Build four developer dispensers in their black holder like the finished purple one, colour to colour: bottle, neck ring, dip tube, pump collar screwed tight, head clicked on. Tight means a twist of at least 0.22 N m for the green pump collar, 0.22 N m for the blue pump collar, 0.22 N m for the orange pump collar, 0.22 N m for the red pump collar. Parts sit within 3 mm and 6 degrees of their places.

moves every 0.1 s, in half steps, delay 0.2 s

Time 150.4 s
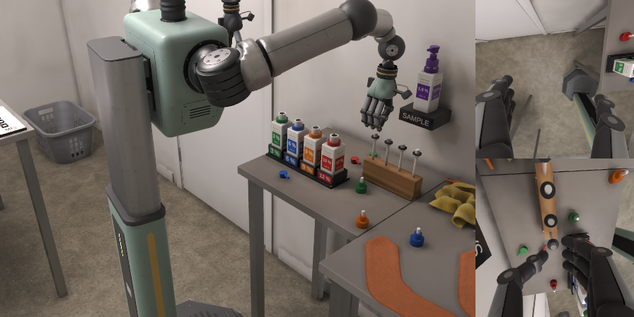C529 R603668606491599493423489438020t500481645i523518647m500519647r477518647e566574552 L490641712499600499547500412126t500576645i523426647m500426647r477426647e420546695

R499530496t500504500i500496500m500497500r500497500
R499520496m500496500r500496500
Rt500504500i500495500m500495500r500495500
Rt500504500i500496500m500495500r500495500
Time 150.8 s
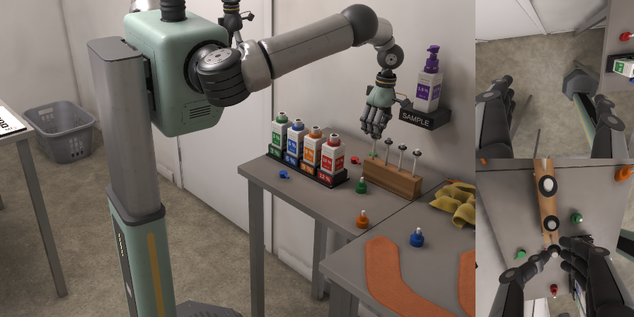C529 R603675605491599493423489438014t500484645i523515647m500515647r477515647e567578552 L490641711499600499547500412126t500576645i523426647m500426647r477426647e420546695

R499500496t500502499i500499499m500499499r500500499
R499500496t500504498i500499499m500498498r500500499
R499492496t500507497i500498499m500496498r500499499
R499480496i500498499
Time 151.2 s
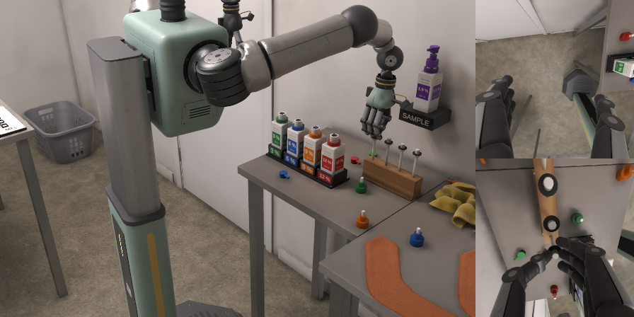C529 R603675605491599493423489438010t500487645i523511646m500514647r477511646e567579552 L490641711499600499547500412126t500576645i523426647m500426647r477426647e420546695

R499458496i500498499m500494498r500498499
R497442497m500493498r500498500
R497432497i500499500
R497434497i500499500
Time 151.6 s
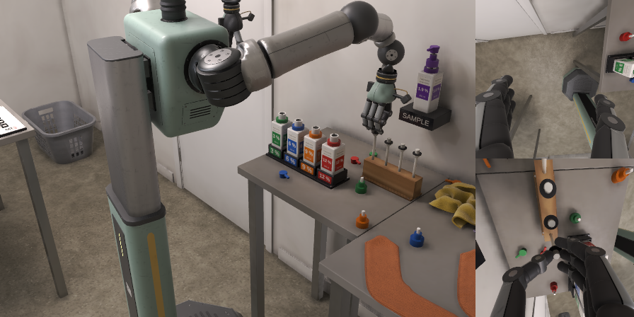C529 R603669605491599493423489438008t500489644i523509645m500515647r477510645e567576552 L490641712499600499547500412126t500576645i523426647m500426647r477426647e420546695

R499450496
R500470496i500499500m500492498e487480516
R499486496
hold
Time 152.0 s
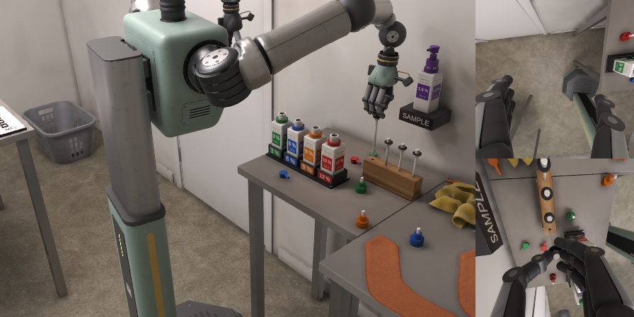C529 R603657605491599493423489438008t500489644i523508645m500514647r477509645e565569552 L490641712499600499547500412126t500576645i523426647m500426647r477426647e420546695

hold
hold
R488490502
R475480512e489484515
R454464524498500501500e479472519
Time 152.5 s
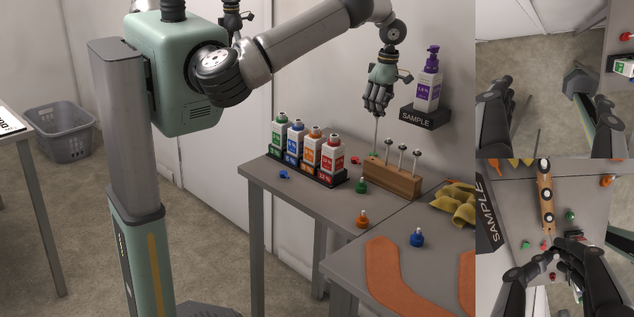C529 R603656605491599493423489438008t500489644i523508645m500514647r477509645e564567552 L490641711499600499547500412126t500576645i523426647m500426647r477426647e420546695

R436452533e474464521
R426444541e464454524
R422442543e461454526
R420438544499500503500e453454529
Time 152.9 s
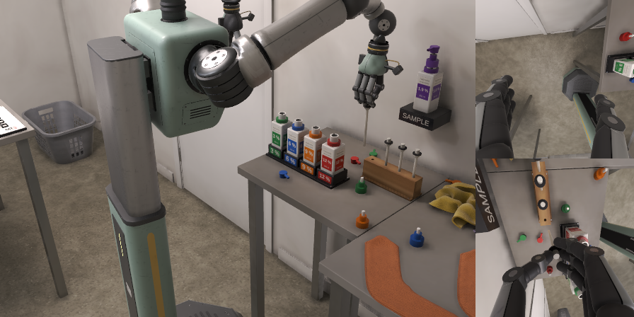C529 R594649611491599492423488438008t500489644i523508645m500514647r477509645e560560554 L490641712499600499547500412126t500576645i523426647m500426647r477426647e420546695

R422440543e453460533
R420448544e457470534
R415456548e453472535
R412472549e457482538
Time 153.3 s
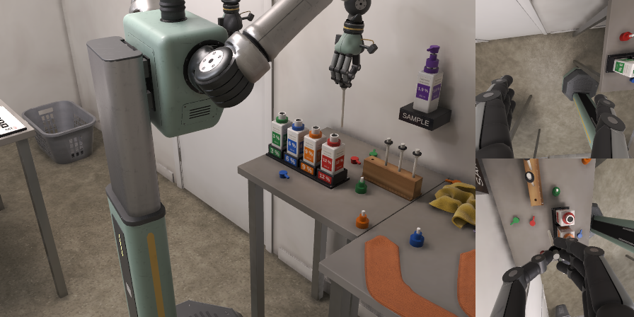C529 R577636622491599492423487438008t500489644i523508645m500514647r477509645e551550559 L490641711499600499547500412126t500576645i523426647m500426647r477426647e420546695

R407488553499500503500e465498542
R405502554e469510548
R411510552e471514548
R412514549m500491497r500499500
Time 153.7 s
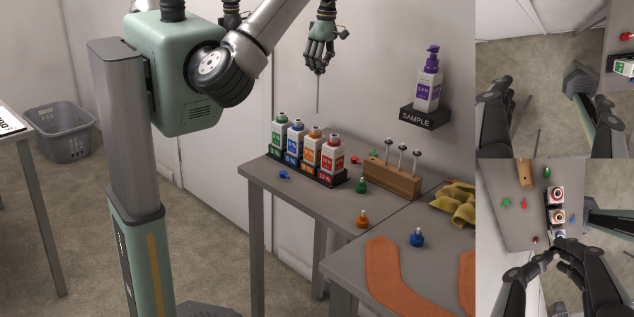C529 R557630634490599491423486438008t500489644i523508645m500514647r477509645e542545567 L490641711499600499547500412126t500576645i523426647m500426647r477426647e420546695

R418512544501500502500
R439508532
R462504519
R483502506
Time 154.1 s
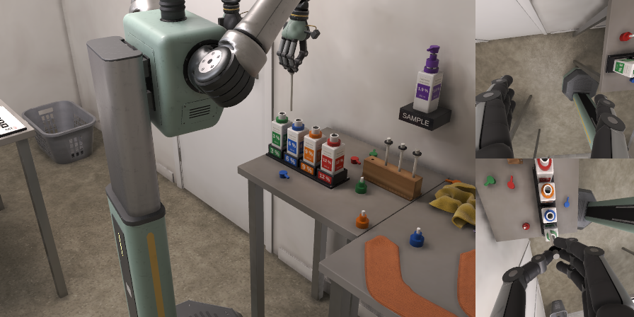C529 R539633645489599490423485438007t500489644i523508645m500514647r477508645e535548576 L490641712499600499547500412126t500576645i523426647m500426647r477426647e420546695

hold
hold
hold
R497508497
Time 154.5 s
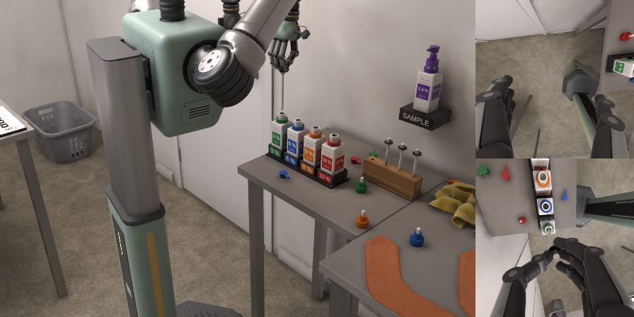C529 R534633648489599491423485438007t500489644i523508645m500514647r477508645e533549579 L490641712499600499547500412126t500576645i523426647m500426647r477426647e420546695

R497518497
R499526496
R500528496
R500542496
